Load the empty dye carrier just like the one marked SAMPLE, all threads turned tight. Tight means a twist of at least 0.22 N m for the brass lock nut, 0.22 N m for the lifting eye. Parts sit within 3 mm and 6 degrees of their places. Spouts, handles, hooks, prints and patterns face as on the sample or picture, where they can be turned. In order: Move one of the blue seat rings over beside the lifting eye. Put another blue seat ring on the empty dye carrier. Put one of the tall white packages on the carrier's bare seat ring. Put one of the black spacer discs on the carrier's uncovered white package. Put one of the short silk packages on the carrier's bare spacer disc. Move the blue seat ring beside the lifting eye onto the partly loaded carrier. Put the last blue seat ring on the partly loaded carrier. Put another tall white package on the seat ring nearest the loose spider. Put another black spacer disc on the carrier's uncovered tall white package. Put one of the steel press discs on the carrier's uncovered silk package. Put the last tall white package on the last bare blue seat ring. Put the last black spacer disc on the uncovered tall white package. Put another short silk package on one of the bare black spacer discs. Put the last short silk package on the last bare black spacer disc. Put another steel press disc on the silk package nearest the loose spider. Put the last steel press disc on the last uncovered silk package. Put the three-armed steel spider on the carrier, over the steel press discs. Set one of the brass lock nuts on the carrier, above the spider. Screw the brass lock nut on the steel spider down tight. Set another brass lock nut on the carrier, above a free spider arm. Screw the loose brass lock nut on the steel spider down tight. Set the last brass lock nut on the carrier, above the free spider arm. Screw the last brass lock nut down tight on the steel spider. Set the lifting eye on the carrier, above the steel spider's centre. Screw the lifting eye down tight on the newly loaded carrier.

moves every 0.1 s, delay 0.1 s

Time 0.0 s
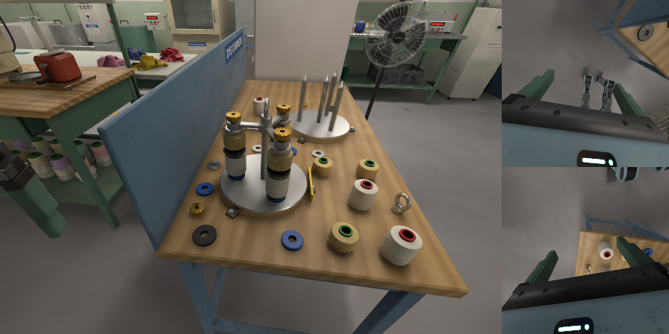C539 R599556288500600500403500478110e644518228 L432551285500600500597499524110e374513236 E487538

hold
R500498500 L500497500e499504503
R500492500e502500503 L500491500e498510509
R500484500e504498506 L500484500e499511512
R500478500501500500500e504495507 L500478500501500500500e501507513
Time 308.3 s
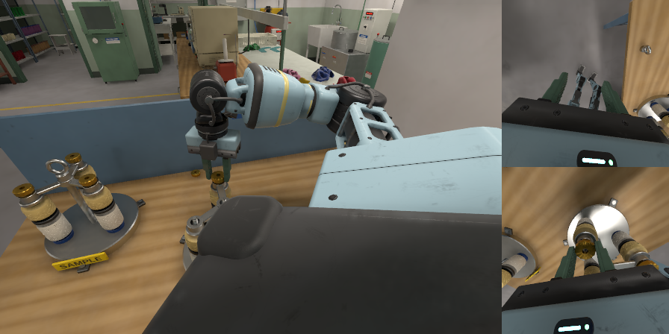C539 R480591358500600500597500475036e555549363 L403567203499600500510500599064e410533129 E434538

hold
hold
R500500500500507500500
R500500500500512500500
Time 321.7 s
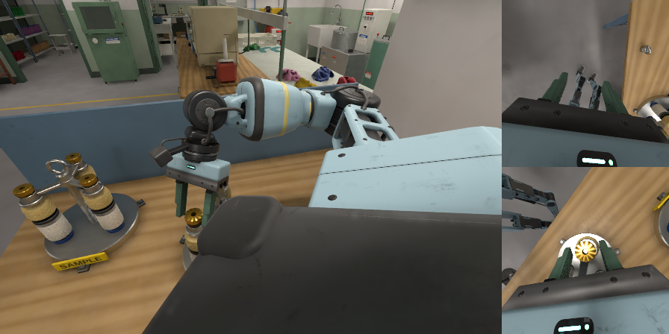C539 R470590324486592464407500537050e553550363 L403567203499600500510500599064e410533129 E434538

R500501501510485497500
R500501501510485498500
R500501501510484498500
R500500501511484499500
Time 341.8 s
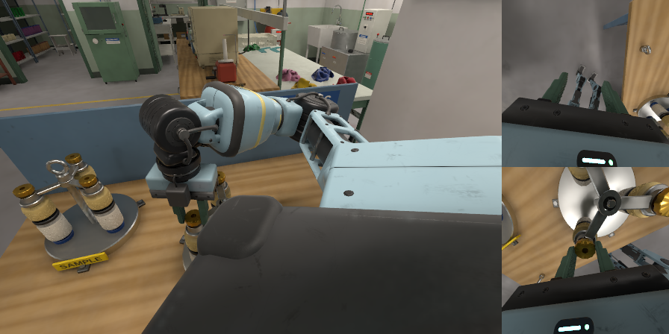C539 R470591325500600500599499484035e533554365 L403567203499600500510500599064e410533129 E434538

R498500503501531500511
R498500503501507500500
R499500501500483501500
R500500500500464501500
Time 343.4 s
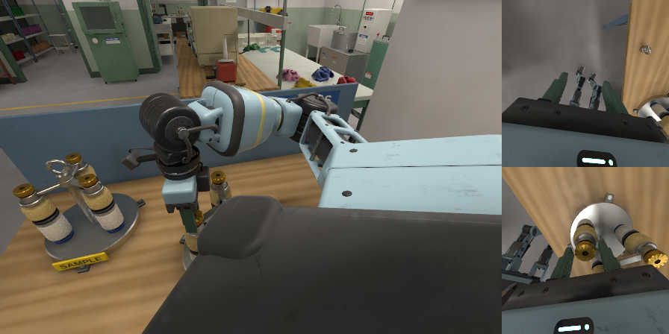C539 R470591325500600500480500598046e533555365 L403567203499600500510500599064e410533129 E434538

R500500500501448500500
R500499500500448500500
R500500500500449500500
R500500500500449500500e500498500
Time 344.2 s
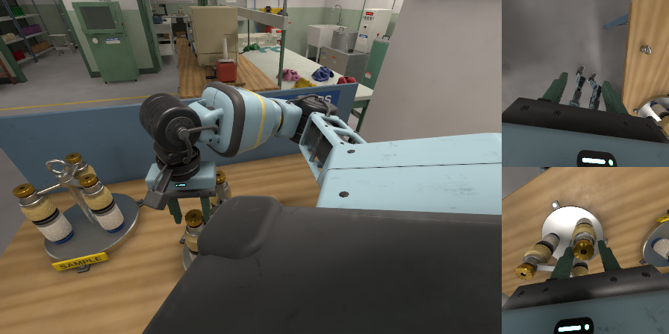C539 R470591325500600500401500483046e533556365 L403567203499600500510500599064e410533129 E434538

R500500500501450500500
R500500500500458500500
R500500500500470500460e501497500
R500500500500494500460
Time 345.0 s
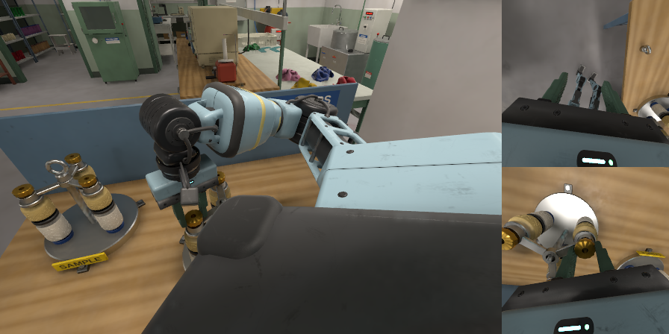C539 R470592325500600500413500450034e533556365 L403567203499600500510500599064e410533129 E434538

R498500498500553500500
R498500498499553500500
R497500498499553501500e500497500
R497500498500553501500
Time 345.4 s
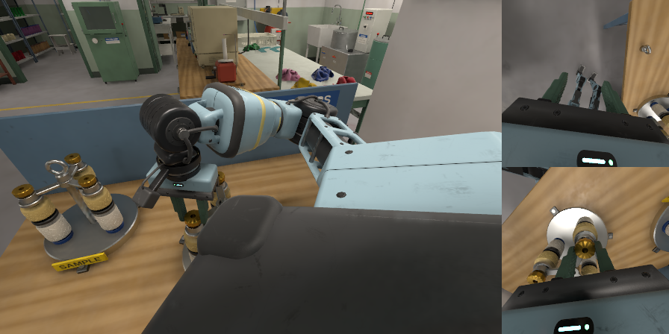C539 R470592326501600500403500524034e533556365 L403567203499600500510500599064e409533128 E434538

R496500498500553501500
R496500498500553501500
R496500498499553501500
R495500499500553501500
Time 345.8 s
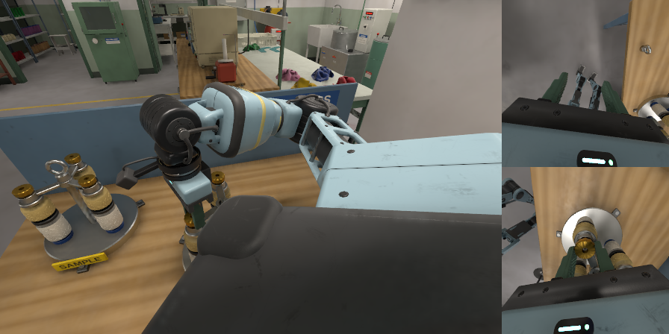C539 R471592325501600500447500585034e533556365 L403567203499600500510500599064e409533129 E434538

R495500499500553501500e498497500
R495500500500553502500
R494500500500553502500
R494500501500553502500
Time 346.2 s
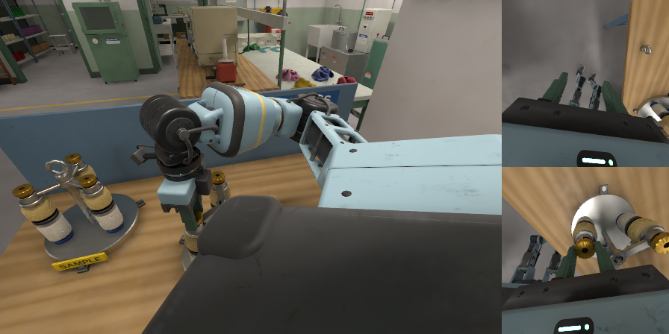C539 R471592325501600500520500598034e533555365 L403567203499600500510500599064e409533129 E434538

R494501501500553502500
R495501502501553501500
R495501502501553501500
R495501502501553501500e500497501
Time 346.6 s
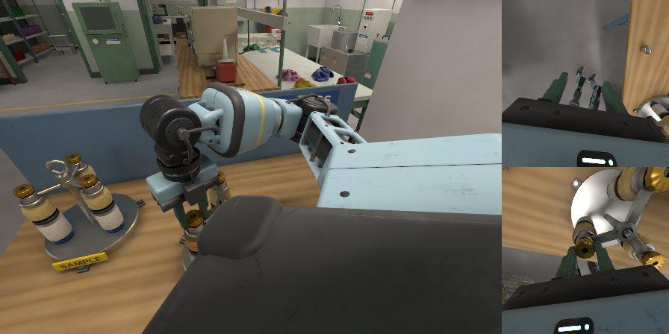C539 R471592325501600499582500557034e533555365 L403567203499600500510500599064e409533129 E434538

R496500503501554501500
R496500503501554501500
R497501503501552501500
R497501503501543500500
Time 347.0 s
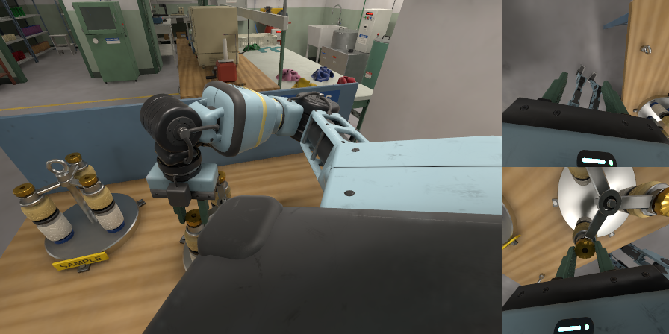C539 R471591324500600499599500484034e533554365 L403567203499600500510500599064e410533129 E434538

R498501503501533500500
R498500503501519500500
hold
R498500503501502500500
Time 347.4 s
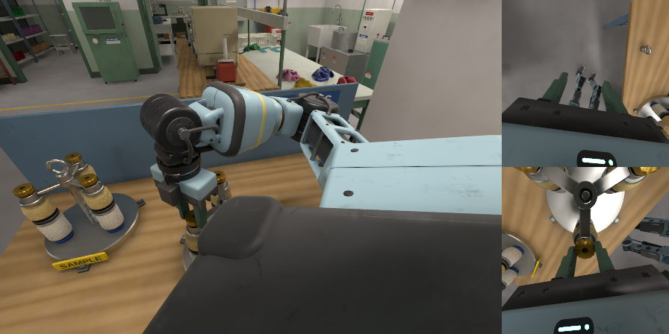C539 R470591325500600499585500448034e533555365 L403567203499600500510500599064e410533129 E434538

hold
R500500501500500500500
hold
hold
hold
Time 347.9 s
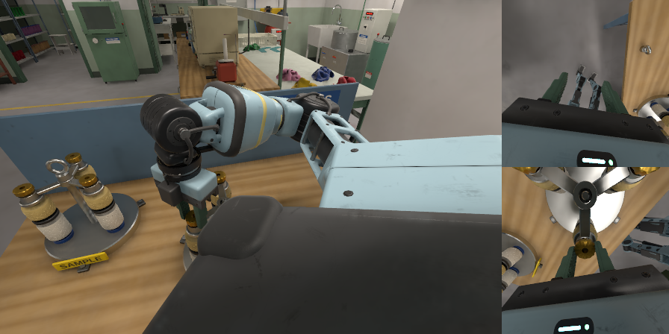C539 R471591324500600499585500448034e533555365 L403567203499600500510500599064e410533129 E434538

R500500500500500500500
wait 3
R500500500500499500512
R499500501501490500500
R499500502501477500500
R499501502500463500500
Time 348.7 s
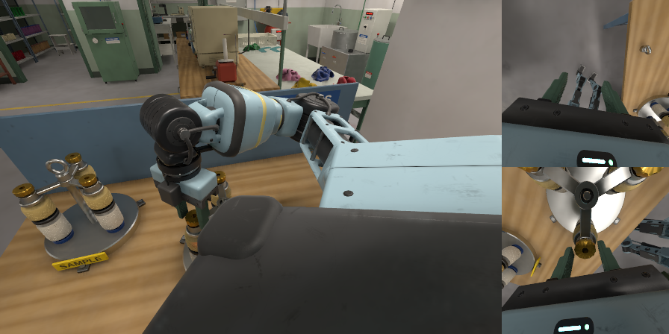C539 R470591325500600500588500453046e533555365 L403567203499600500510500599064e410533129 E434538

R500501501500454500500
R500500500500449500500
R500500500500448500500
R500500500500448500500
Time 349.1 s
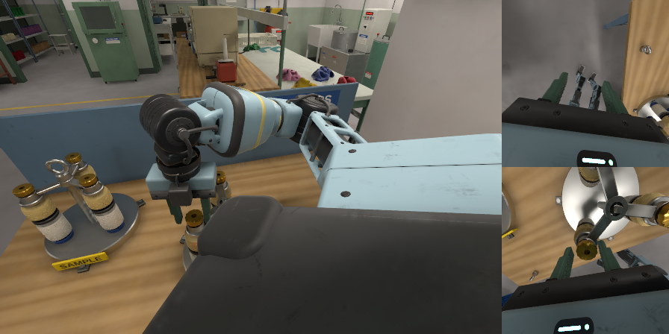C539 R470592325500600500599500514046e533555365 L403567203499600500510500599064e410533129 E434538

R500500500501448501500e501497500
R500500500500448501500
R500500500500449500500
R500500500500449500500
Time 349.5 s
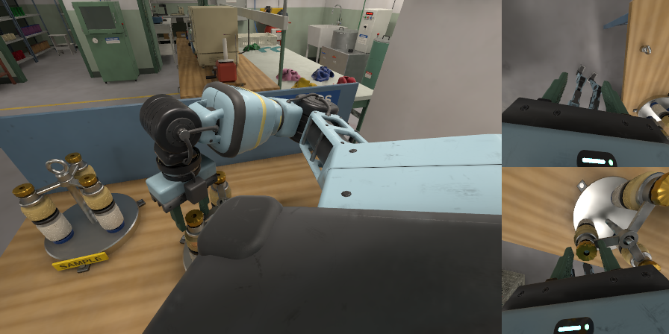C539 R470592325500600500561500579046e533555365 L403567203499600500510500599064e410533129 E434538

R500500500500448500500
R500500500501448500500
R500500500501448500500
R500500500500448500500e500498500
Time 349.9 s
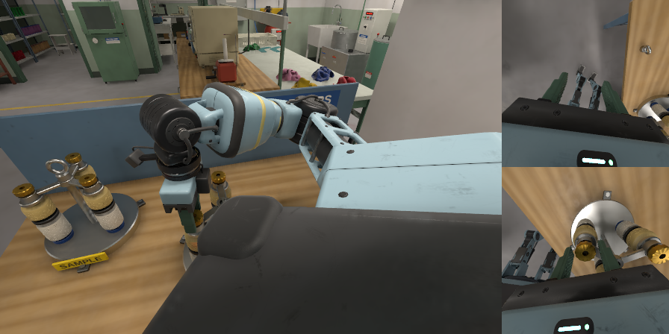C539 R470592325500600500489500599046e533556365 L403567203499600500510500599064e410533129 E434538

R500500500500448500500
R500500500500448500500
R500500500500449500500
R500500500500449500500
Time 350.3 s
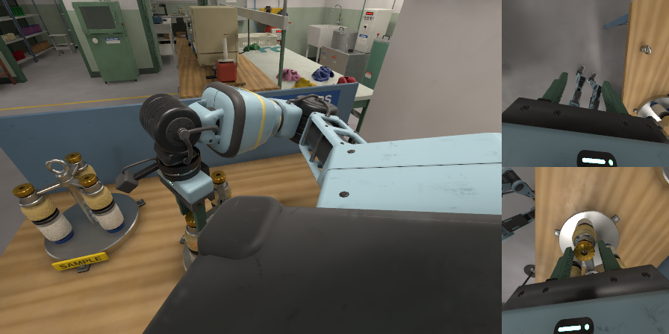C539 R470591325500600500423500564046e533556365 L403567203499600500510500599064e410533129 E434538

R500500500500448500500
R500500500500448500500e500498500
R500500500500448500500
R500500500500448500500
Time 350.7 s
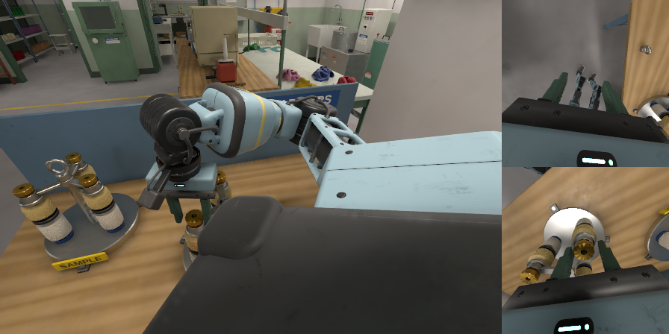C539 R470592325500600500400500493046e533556365 L403567203499600500510500599064e410533129 E434538

R500500500500450500500
R500500500500458500500
R500500500501470500460
R500500500500494500460
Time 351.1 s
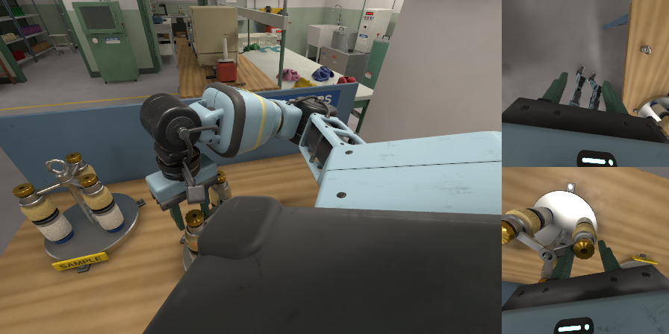C539 R470591325500600500429500430046e533557365 L403567203499600500510500599064e410533129 E434538

R500500500500518500460
R499500499500536500500e499497500
R499500499500546500500
R499500499500551501500
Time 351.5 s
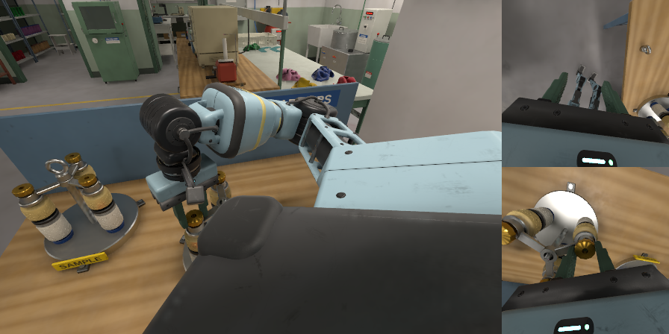C539 R470592325500600500419501442035e533556365 L403567203499600500510500599064e410533128 E434538

R498499499500552501500
R498499498499552501500
R497499498499552501500
R497499498499552501500
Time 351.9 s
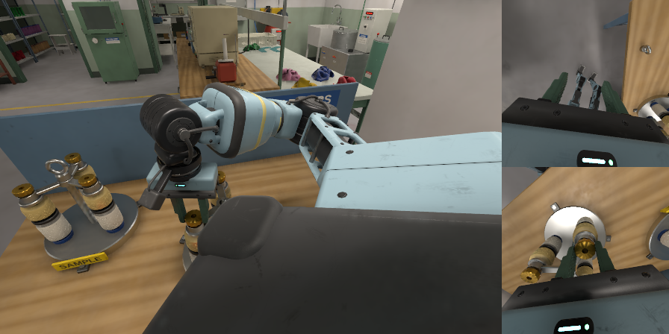C539 R471592325501600501401500513035e533556365 L403567203499600500510500599064e410533128 E434538

R497499498500552501500e499497500
R496499499500553501500
R496499499499553501500
R496499499499552501500
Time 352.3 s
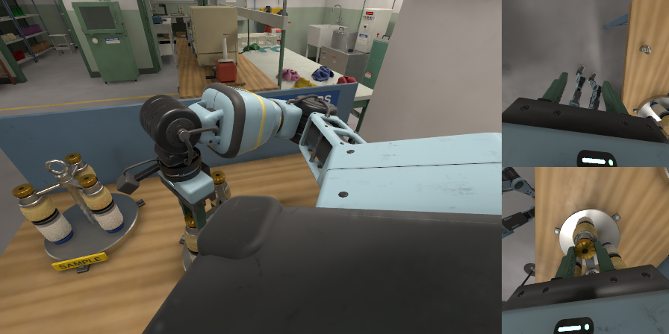C539 R471592325501600501437500577035e533556365 L403567203499600500510500599064e410533129 E434538

R497499500500552501500
R497499500500552501500
R497499500500552501500e500497500
R497499500500553501500
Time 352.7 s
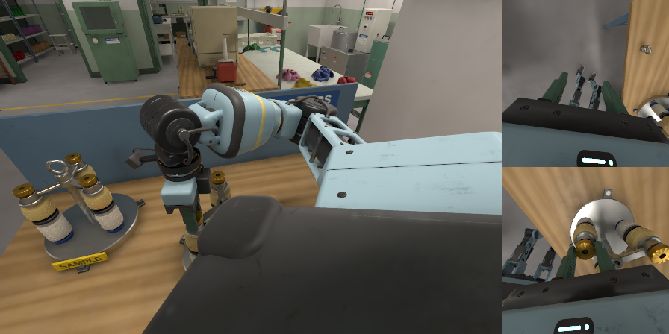C539 R471592325501600500507500600034e533556365 L403567203499600500510500599064e410533129 E434538

R497499500501551501500
R497499501501545501500
R499500500500500500500
hold
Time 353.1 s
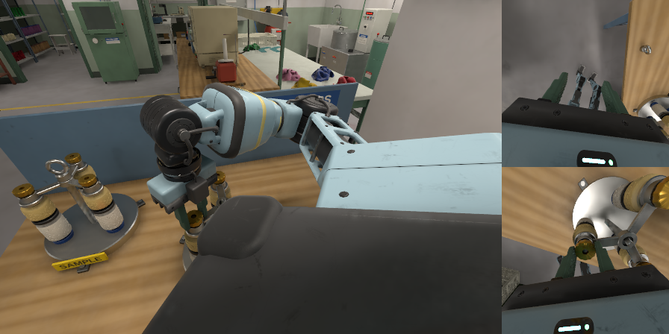C539 R471592325500600500569500572035e533556365 L403567203499600500510500599064e410533129 E434538

hold
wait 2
R500500499500501500500
R500500499500511500500
R500500499500521500500
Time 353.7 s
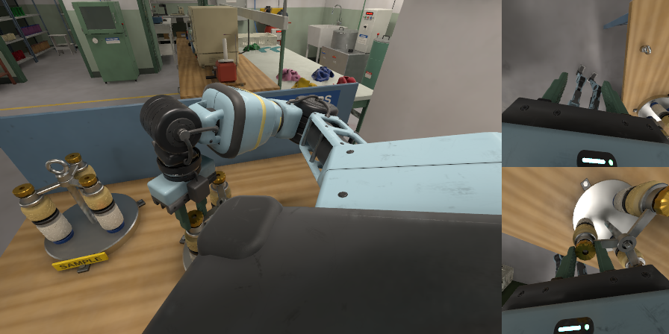C539 R471592325501600500559500581034e533556365 L403567203499600500510500599064e410533129 E434538

R500500499500524500500
R500500499500521500500
R500500499500514500500
hold
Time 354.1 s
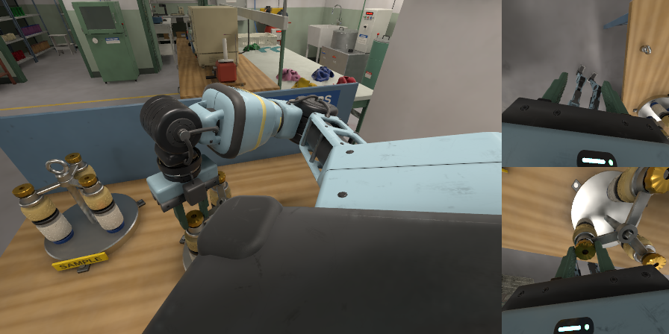C539 R471592325501600500579499562035e533556365 L403567203499600500510500599064e410533129 E434538

R499500500
hold
R499500500500502500515
hold
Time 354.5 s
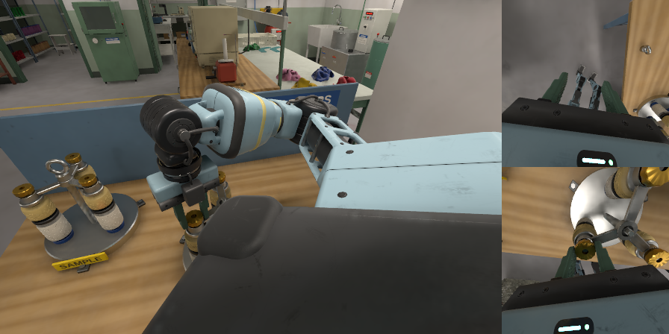C539 R471592325501600500581499558035e533556365 L403567203499600500510500599064e410533129 E434538

hold
hold
R500491500499500501500
R497482499
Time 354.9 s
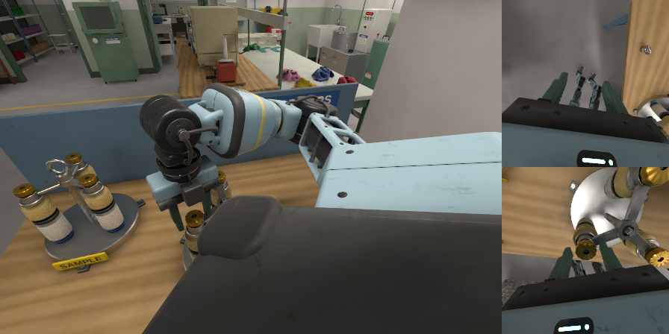C539 R471592325501600500582499557050e533556365 L403567203499600500510500599064e410533129 E434538

R486477495500497500500e478491500
R475478491500493499500e464487498
R465485487500488500500e460483496
R461495484500484500506e459483493
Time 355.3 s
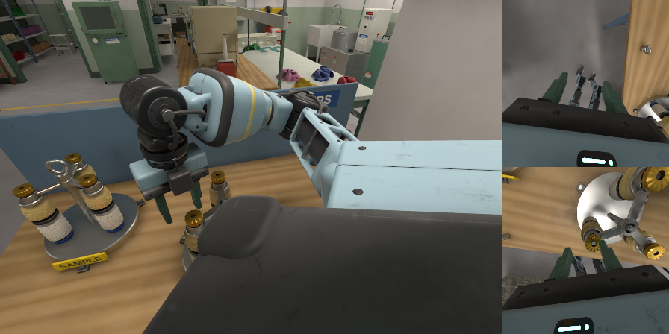C539 R465583323500600499579500561050e525552365 L403567203499600500510500599064e410533129 E434538

R461502483501482500500e460487491
R462506482501481501500e462489489
R462509482500481501500e464495488
R463510482500482501500e465501486
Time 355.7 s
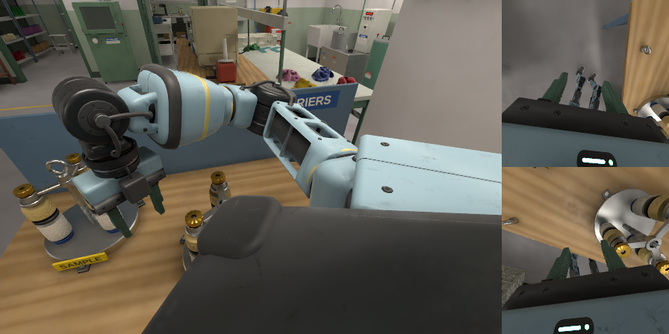C539 R448583316501600500561500579056e507547361 L403567203499600500510500599064e410533129 E434538

R464512481500482500500
R465513480500481500500
R466515480499481501500
R466514480500482501500
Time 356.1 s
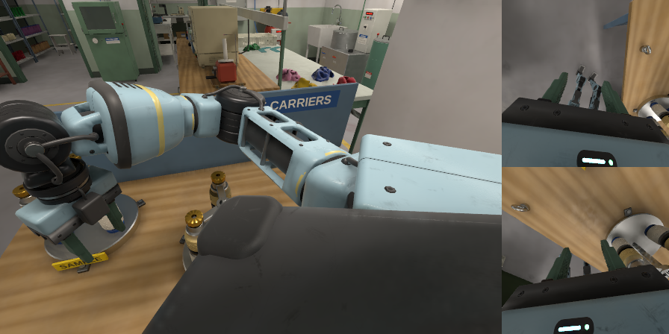C539 R431589307501600500533500594056e489549352 L403567203499600500510500599064e410533129 E434538

R467516479500482501500
R468517478500482501500
R469518478500482501500
R470518477500481500500
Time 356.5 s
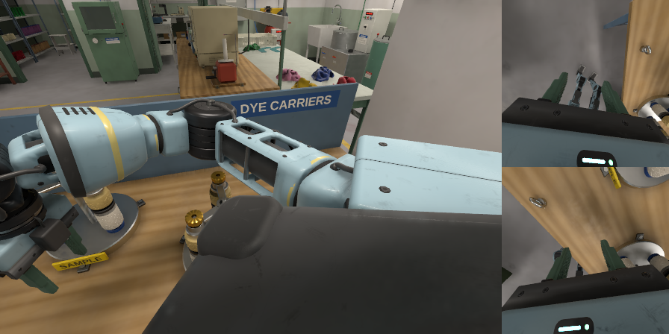C539 R418595299500600500510500599056e479551344 L403567203499600500510500599064e410533129 E434538

R470519476500481500500
R472521476500482501500
R473522476500482501500
R475523475500481501500
